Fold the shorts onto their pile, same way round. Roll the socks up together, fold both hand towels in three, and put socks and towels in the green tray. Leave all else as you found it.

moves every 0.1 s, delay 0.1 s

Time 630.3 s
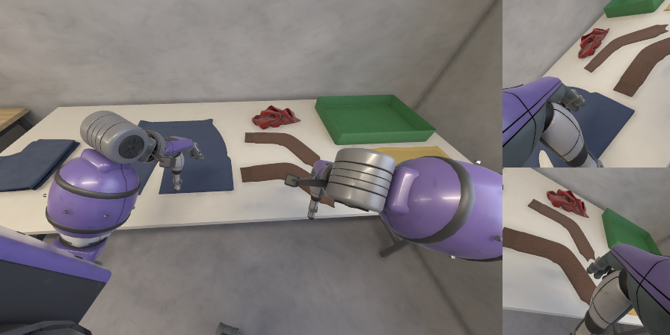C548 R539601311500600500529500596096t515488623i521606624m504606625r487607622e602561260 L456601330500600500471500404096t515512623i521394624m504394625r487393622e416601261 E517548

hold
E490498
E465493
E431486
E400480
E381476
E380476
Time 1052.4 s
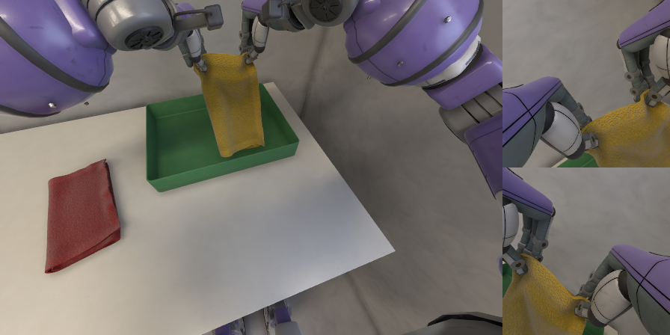C556 R497555358470592526456463582000t516533624i521548625m504547625r488547622e588548301 L473555350509592539514538408000t517467624i521451625m504458623r488453622e406540276 E488556

R498524506499500499500 L498524506
R498521506499500499500e499505499 L499521506499500500500
R499519505499500499500 L498519505498500500500
R500515504499500499500 L499516504
R499512503 L499512503
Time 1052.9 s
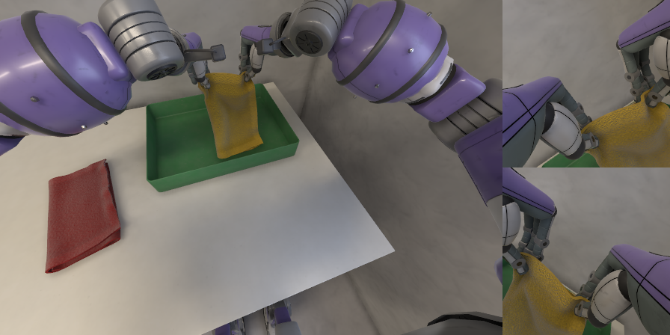C556 R496565361471593524455465582000t516533624i521548625m504547625r488547622e587551301 L472565353508593536514535407000t517467624i521451625m504458623r488453622e406544275 E488556

R499507502499500500500 L499506501499500499500
R500502500
L500499500500500500500
hold
hold
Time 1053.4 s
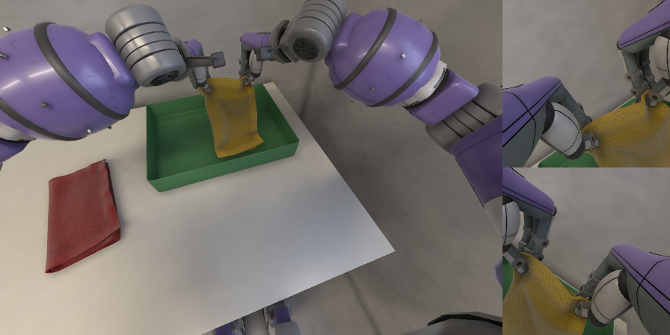C556 R496568361471593523455466583000t516533624i521548625m504547625r488547622e587552300 L472568353509593536514534407000t517467624i521451625m504458623r488453622e406546275 E488556

L500500500
hold
hold
hold
hold
R500498497 L500498497e498495500
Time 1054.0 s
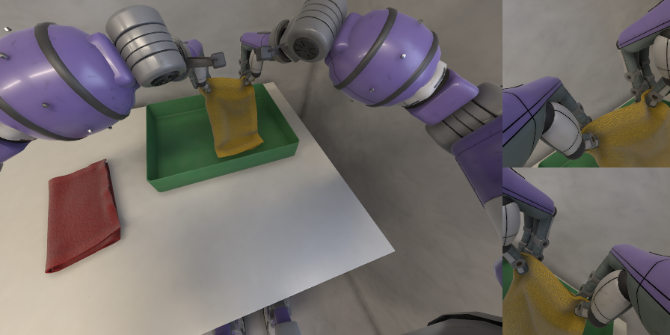C556 R496568361471593523455466583000t516533624i521548625m504547625r488547622e587552300 L472568353509593536514534407000t517467624i521451625m504458623r488453622e406546275 E488556

R500497494 L500496494
R500494490 L499494490
R500492487 L500492486
R499491485 L500491485
R500492485 L500492486
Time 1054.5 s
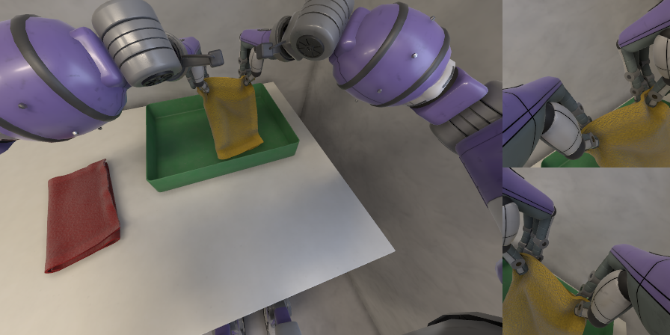C556 R496564356471593523455466582000t516533624i521548625m504547625r488547622e588551300 L472564348509593536514535407000t517467624i521451625m504458623r488453622e404544274 E488556

R500494488 L499494488
R500496492 L500496492
L500497496
hold
L500500500
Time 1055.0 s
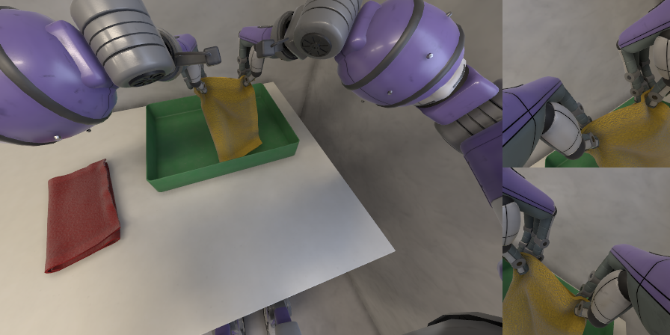C556 R496562352471593523455466582000t516533624i521548625m504547625r488547622e589551300 L472562344509593536514535407000t517467624i521451625m504458623r488453622e403543273 E488556

hold
hold
R500504502 L500505502
R500510503 L500510503
R499517506 L499517506
R499520508 L499520508
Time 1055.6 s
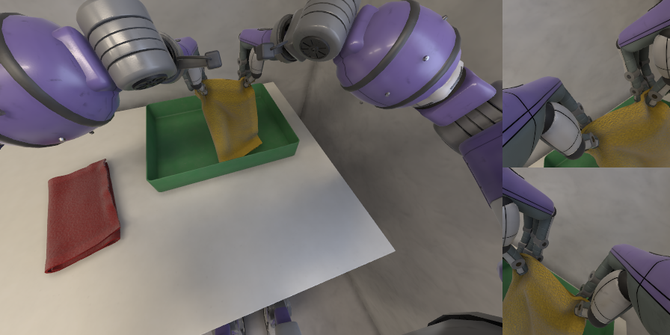C556 R496564353471593523455466583000t516533624i521548625m504547625r488547622e589552299 L472564345509593536514534407000t517467624i521451625m504458623r488453622e403544273 E488556

R498523510e499507498 L498523510e501509499
R498524511 L498523512e501508499
R497522513 L497523513e502509499
R497522514 L497522514
R497521515 L496521515
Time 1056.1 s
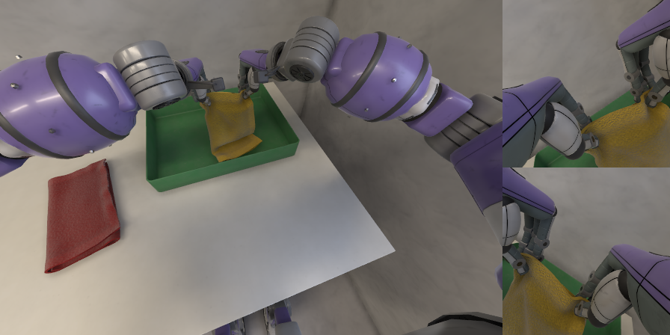C556 R494576358471593523455466583000t516533624i521548625m504547625r488547622e588556299 L471576350509593536514534407000t517467624i521451625m504458623r488453622e404549272 E488556

R496521516 L496521516
R496520518 L496519517
R496520519 L495519518
R495519519 L495520519
R495519519 L495519519e507505504
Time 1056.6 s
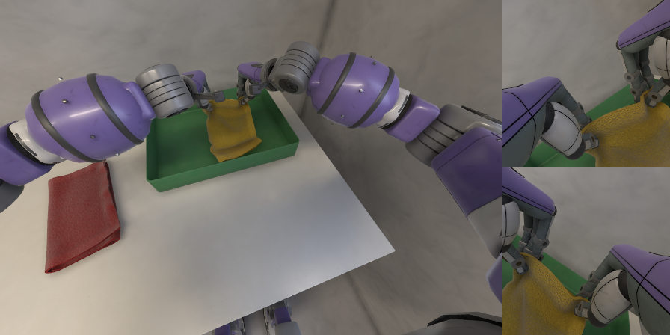C556 R492588368471593523455466582000t516533624i521548625m504547625r488547622e581561300 L468588360509593536514534407000t517467624i521451625m504458623r488453622e408555273 E488556

R495519519 L495519519e507504504
R495519518 L494518519e508505504
R495519519 L494519519e509506504
R495519518 L495519518
R495519518 L495520518
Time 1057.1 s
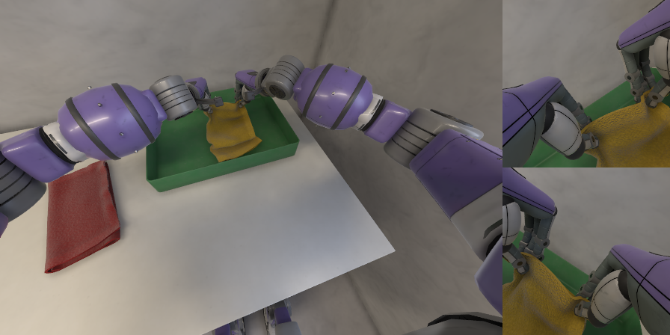C556 R490597377471593523455466583000t516533624i521548625m504547625r488547622e575564302 L465597369509593536514534407000t517467624i521451625m504458623r488453622e411557275 E488556

R495519518 L495519517
R495519518 L495519517
R495519518 L494519518
R495519518 L495519518
R494519518 L495519518
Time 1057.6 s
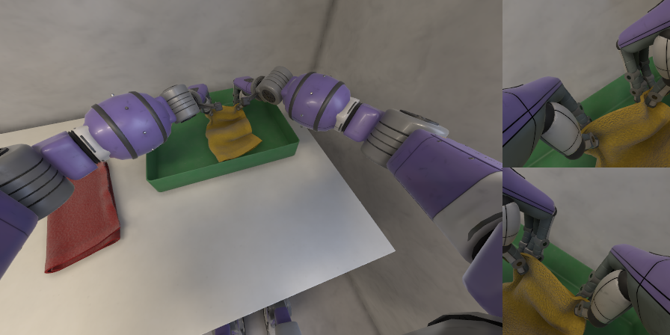C556 R486608388471593523455466583000t516533624i521548625m504547625r488547622e563566305 L462608380509593535514534407000t517467624i521451625m504458623r488453622e420562278 E488556

R495518517 L495518517
R495516516 L495516516
R496513513 L496513513
R498509510 L498510509
R499505505 L499505504
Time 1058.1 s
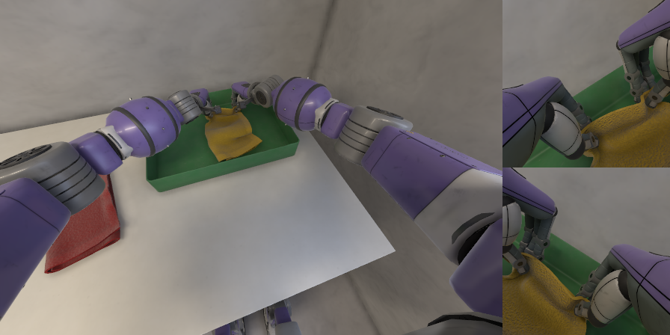C556 R484616395471593523455466583000t516533624i521548625m504547625r488547622e553565306 L460616387509593536514534407000t517467624i521451625m504458623r488453622e427563281 E488556

hold
R500501500
hold
hold
hold
Re497508496
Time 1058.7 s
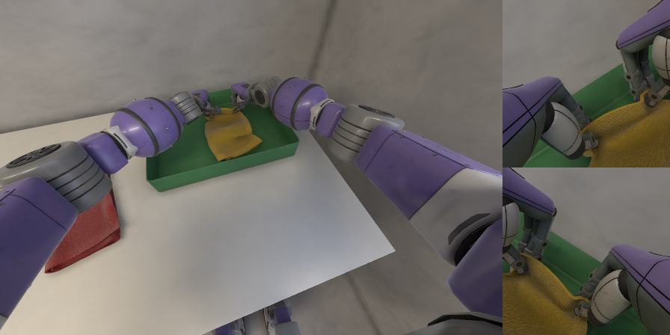C556 R484617397471593523455466583000t516533624i521548625m504547625r488547622e550565307 L460618389509593536514534407000t517467624i521451625m504458623r488453622e429564282 E488556

Re495513493
Re493514493
Re492513493
Re491513493
Re490512493
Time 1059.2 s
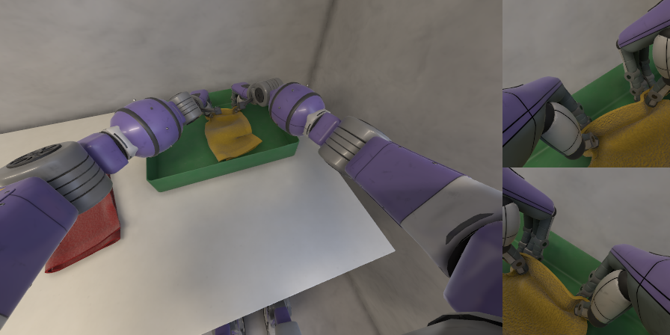C556 R484618397471593523455466583000t516533624i521548625m504547625r488547622e548570304 L460618389509593536514534407000t517467624i521451625m504458623r488453622e429564282 E488556

Re489512493
Re488510493
Re486509493
Re485508493
Re485507493
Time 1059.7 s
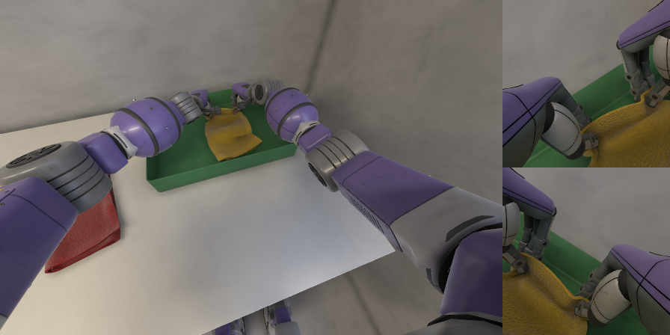C556 R484617397471593523455466583000t516533624i521548625m504547625r488547622e540577299 L460618389509593536514534407000t517467624i521451625m504458623r488453622e429564282 E488556

Re485505494
R499500501e487503496 L500500501
R500501503e492499499 L500501503
R500502505501500500500e495495503 L500501505
R500501508 L500500507501500500500
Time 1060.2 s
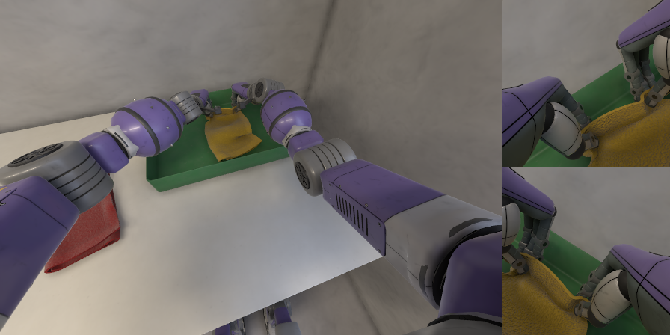C556 R484618398471593523455465582000t516533624i521548625m504547625r488547622e535577298 L460618390509593536514534407000t517467624i521451625m504458623r488453622e430563282 E488556

R500501509501501501500 L500501509
R500502509501501501500 L500502510501500500500
R500502510502500500500 L500502510502500500500
R500502510 L500502509
R500502509501500501500 L500502509501500501500
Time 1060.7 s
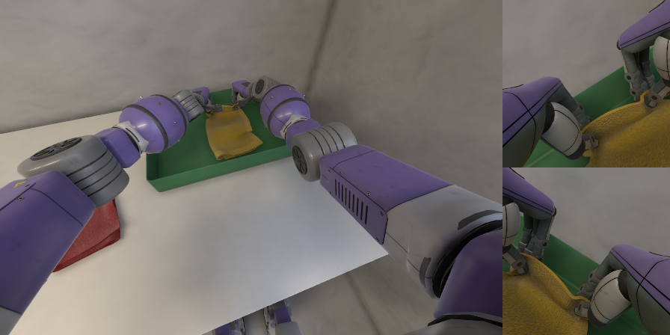C556 R484618402471592525456463582000t516533624i521548625m504547625r488547622e533571302 L460618394509592538514537408000t517467624i521451625m504458623r488453622e436563284 E488556

R499502506e492468513 L500501507501500501500
Re493472510 L500501505
hold
hold
hold
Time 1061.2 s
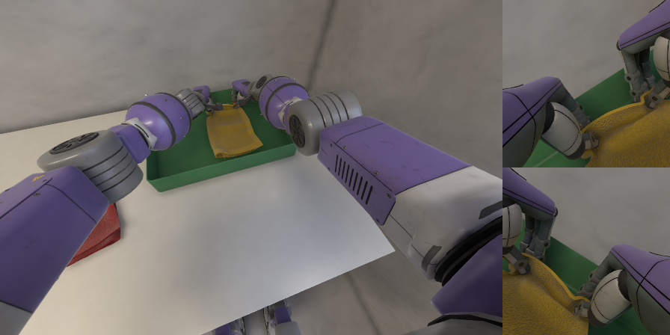C556 R483618404470592526456463582000t516533624i521548625m504547625r488547622e530558307 L460618397508592539514538408000t517467624i521451625m504458623r488453622e442562286 E488556

hold
R501500501t504537482i496477487m502489493r500501500 L500500500t503462481i497524487m501506496r500499500
R501500501501500500500t502525490i498489494m501499497r499508501e503509497 Lt501474490i499511494m500496500r499492501
R501499501t500503499i499509500m500517501r499518502e503511497 L500499500501500500500t499497499i500489501m500481502r499484501
R500499501t499490501i500519501m500520500r499520501e503509497 L501499500t497511501i500480500m500477503r500480501
R500498501t499486502i501520500m501517500r501513499e503508498 L500498500t497514501i499480499m500480501r501487500
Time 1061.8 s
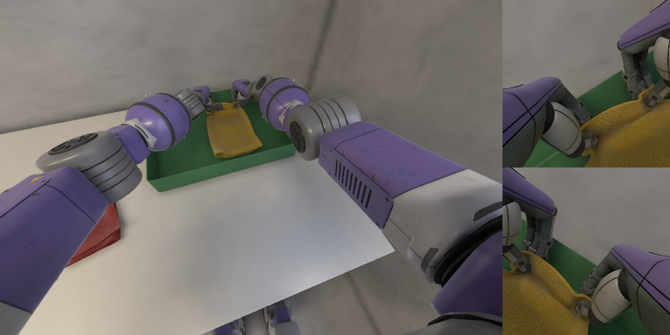C556 R484618404470592527456462581004t516536623i520555626m504556626r487559623e530560306 L460618396508592539514538409003t517464623i523445626m504448624r487443622e441562286 E488556

R500499500t499485501i501517499m501512499r501508498 Lt498516501i498485499m500486501r501491499
R500498499i500506499m500505499r501504499 L500498500t499511500i499495500m500493500r500495499
R500499499501500501500m500502500 L500499499501500500500t499508500
R500499500 L500498500i500502500
R500499500t500498501i500499501 Lt500503500m500498500
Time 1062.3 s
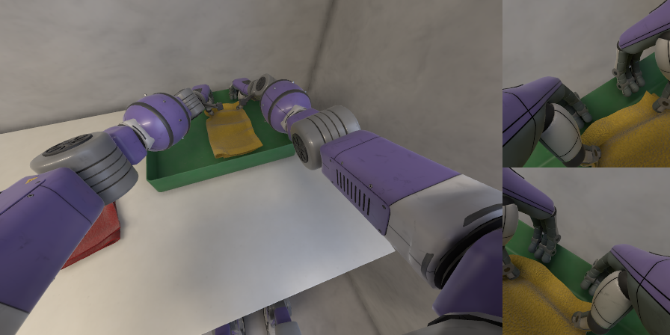C556 R484617404469591527456461581034t515522624i521571625m504571625r488570622e532565304 L460617396508591540514539409036t514481624i521429625m504430625r488430621e439562285 E488556

R500499500 L500499500t500501500
Ri500499500 Lt500499500
R500500500t500500501 Lr500499500
Lt500498500
Rt500501500 Lt500498501
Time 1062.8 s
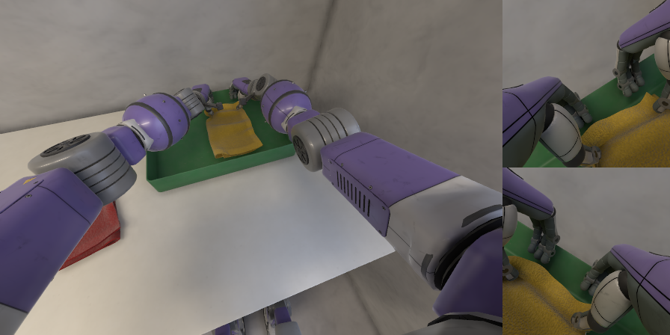C556 R484617404469591527456461581034t515521625i521570625m504570625r488570622e533566304 L460617396508591540514539409035t514480624i521430625m504430625r488430621e439562285 E488556

Lt500497501m499498501
R500496500t500501499 L500496500
R500490500501500500500 L500490500501500500500t501498500
R500482499t500501500 L499482499e485492499
R499476498501500501500 L499476497501500500500m500499500e481489499
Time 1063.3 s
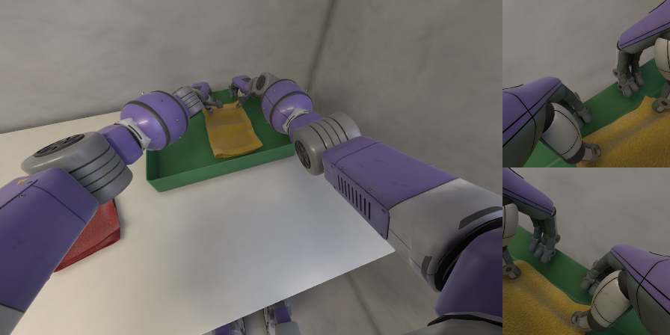C556 R484613404469591528456460581033t515523624i521570625m504570625r488570622e535569303 L460613396508591541514540409033t515477625i521430625m503429626r487429621e435561285 E488556

R499474495 L499474495e479489498
R500477493500500500500 L499477493m501501500
R501478490499500499500 L497478490498500500500
R501478487497500499500 L496478486497500500500m500501500
R502480483496500498500 L494481480496501499500
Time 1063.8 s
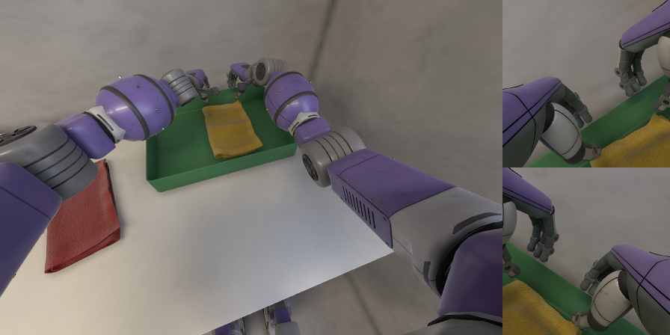C556 R484601400470591528456461581032t515523625i521570625m504570625r488570622e539574301 L459601392507591541514539409032t515477625i521430625m504429626r487429621e427557284 E488556

R503482480495500498500e513507497 L493482476495501499500
R503487481496499498500e515504499 L493486477494500499500
R503492485496499498500e513501500 L495491482495500499500
R501496491497500499500e507500500 L498496490
hold
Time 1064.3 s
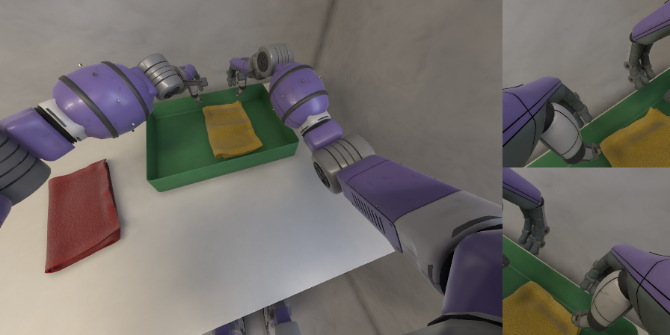C556 R485594391473594521455469584032t515523625i521570625m504570625r488570622e545577299 L456594381509594533514532406032t515477625i521430625m504429626r487429621e414552279 E488556

L499500500499500500500
hold
hold
R493500494499499499500t500499500i500501500m500501500r500501500e501499501 L495501494498499500500t500501500i500499501m500499500r500499500
R486501488497499498500t500493500i500507500m500507500r500507500e503497502 L489502487497499500500t500506500i500494501m500494500r500494500
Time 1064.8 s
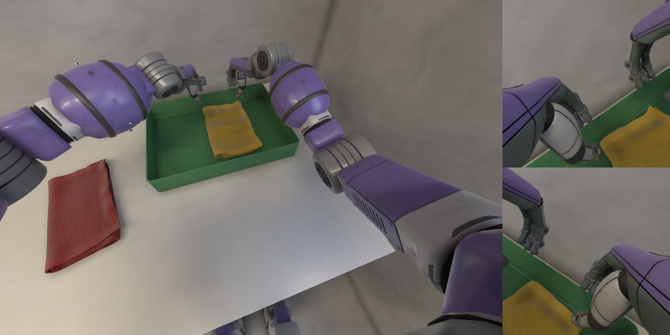C556 R484594390473594520454470584032t515523625i521570625m504571625r488571622e545577299 L455594380509594531514530406033t515477625i521429625m504429626r487429621e413552278 E488556

R478502481496499497500t500488500i500512500m500512500r500512500e503495504 L481503480495499499500t500512500i500488500m500489500r500488500
R472503475494498497500e497496502 L476504475494498499500
R468504472493497497500 L473504472493498499500
R465504470493497496500 L472504470492498498500i500498500r500498500e474492479
R465504469493498496500r500501500 L471504469491498498500e475491478
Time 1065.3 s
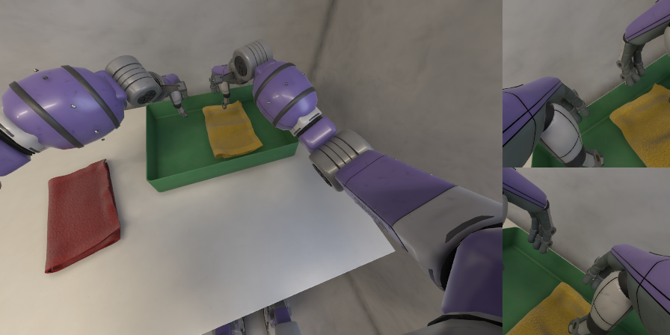C556 R470596377479597509450481585056t515512625i521582625m504582625r488582622e542576300 L443596366510597522518519404055t515488625i521418625m504418626r487417621e401550269 E488556

R464503468493498496500 L470504468491497498500e476492476
R464504468493497496500 L470504467491497499500
R465505469493497495500 L471504469492498499500
R464505468493497495500e477492500 L470505469492498498500
R465504469493497496500e483485505 L471505469492498498500
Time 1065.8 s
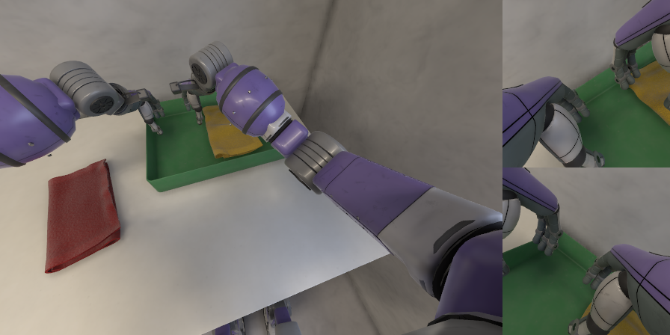C556 R453598361486599497446495584056t515511625i521582625m504582625r488583622e531575298 L429598350512599509522506403056t515489625i521417626m504418626r487417621e391547258 E488556

R467503471493498496500e485481506 L472504470492498498500
R470503473494498496500e484480505 L475503473492498498500
R475503478495498497500e486484504 L480503478494498498500
R482502484496499498500e489487503 L485502484495498499500
R491501492e494493502 L492502492
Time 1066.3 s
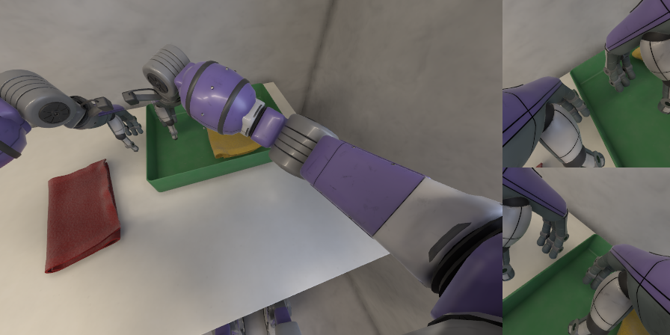C556 R437600346493599486443508582056t515511625i521582625m504582625r488583622e522565301 L416600335516599496526492404056t515489625i521417626m504418626r487417621e383544245 E488556

hold
hold
hold
R500500500
B500503501
B500508503
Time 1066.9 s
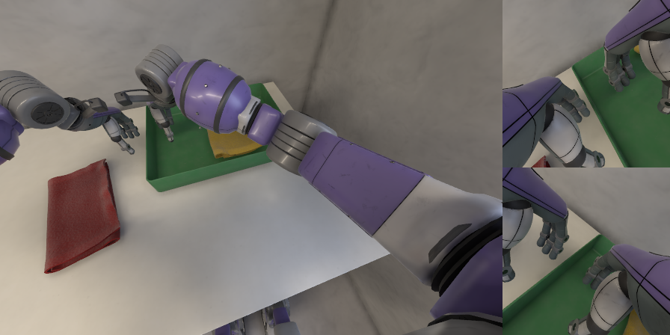C556 R437600345493599485443508581056t515511625i521582625m504582625r488583622e521564301 L415600334516599495527491404056t515489625i521417626m504418626r487417621e382544244 E488556

B501514505
L498500499 B502520506
B502526508
B502530509
B503533510
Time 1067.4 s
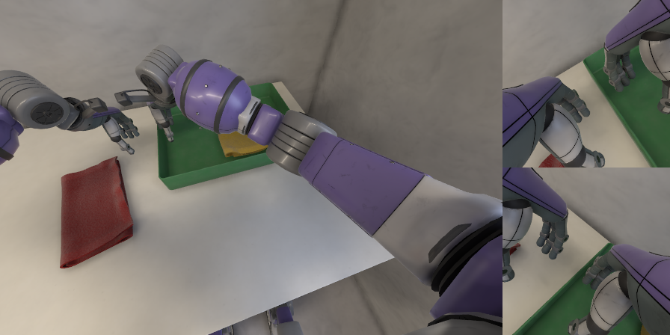C556 R436600345493599485443508581056t515511625i521582625m504582625r488583622e519565301 L415600334515599495527491404056t515489625i521417626m504418626r487417621e381543243 E488556

B503535511
B503536512
B503537512
B503536512
B502535511
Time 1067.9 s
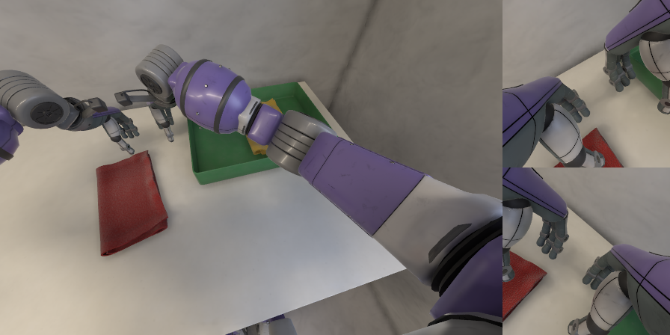C556 R437600345493599485443508581056t515511625i521582625m504582625r488583622e521565301 L415600334516599495527491404056t515489625i521417626m504418626r487417621e383543244 E488556

B502532510
B502528509
B502523508
B502519506
R501500500 B501513504
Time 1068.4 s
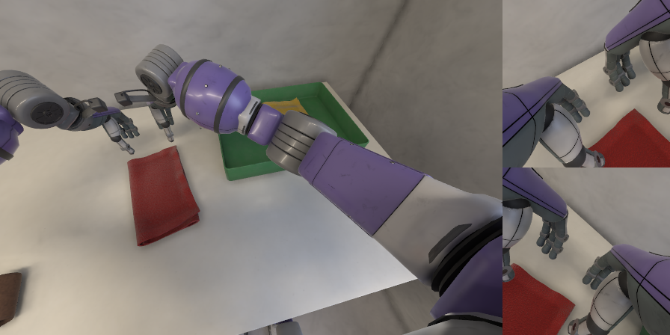C556 R437600345494599485443508581056t515511625i521582625m504582625r488583622e521565301 L415600334516599495527491404056t515489625i521417626m504418626r487417621e383544244 E488556

B501508502
hold
hold
hold
hold
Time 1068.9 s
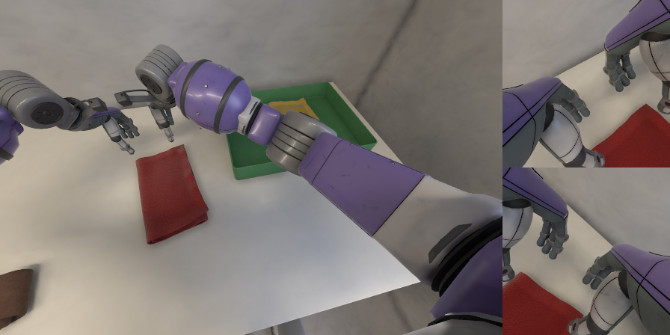C556 R437600345493599485443508581056t515511625i521582625m504582625r488583622e521565301 L415600334516599495527491404056t515489625i521417626m504418626r487417621e383543244 E488556

hold
R500505500 L500505500
R500511500499500499500e500499501 L500511500499500500500
R499519500e500497502 L499519500498500499500
R499523500498500499500e499497501 L499523501498500499500
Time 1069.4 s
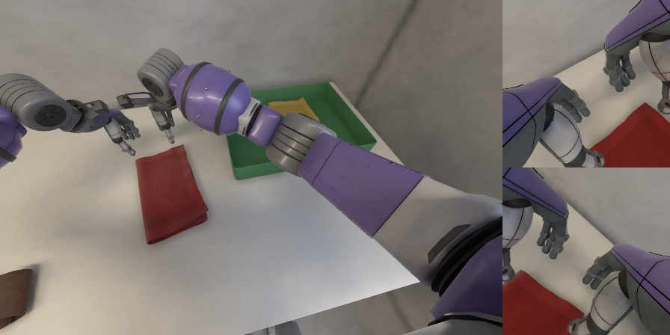C556 R436603345494599484443510581056t515511625i521582625m504582625r488583622e521564301 L415603334516599494527490404056t515489625i521417626m504418626r487417621e383545245 E488556

R499526500498501499500e498499500 L499526501498500499500
R499527500498501498500e496499499 L499528500498500500500
R498527499498500498500e494498499 L499527500498500500500
R498525500498500499500e493498498 L499526500498500499500
R499521500e494498498 L499521500498500499500
